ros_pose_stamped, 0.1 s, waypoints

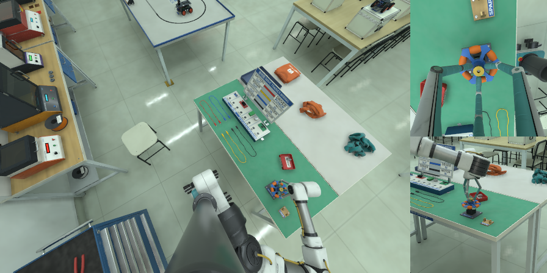R 493 -209 110, 0 0 -100, -79 61 0, 34, tips 0 -24 199, 20 12 199, -20 12 199. Base. Camera 3 41 1184, 16 33 -93, 89 -46 0
pose: {position: {x: 0.4935, y: -0.2088, z: 0.1099}, orientation: {x: 0.443, y: -0.897, z: -0.001, w: 0.002}}
gripper: {position: 0.0340}
thumb: {thumb_x: 0.0000, thumb_y: -0.0236, thumb_z: 0.1992}
index: {index_x: 0.0201, index_y: 0.0115, index_z: 0.1990}
middle: {middle_x: -0.0201, middle_y: 0.0120, middle_z: 0.1993}
base: {forward: 0.0000, left: 0.0000, turn_left: 0.000}

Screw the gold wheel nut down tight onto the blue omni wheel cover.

pose: {position: {x: 0.4927, y: -0.2090, z: 0.1096}, orientation: {x: 0.686, y: -0.728, z: -0.001, w: 0.002}}
gripper: {position: 0.0332}
thumb: {thumb_x: 0.0000, thumb_y: -0.0229, thumb_z: 0.1991}
index: {index_x: 0.0202, index_y: 0.0116, index_z: 0.1990}
middle: {middle_x: -0.0202, middle_y: 0.0121, middle_z: 0.1992}
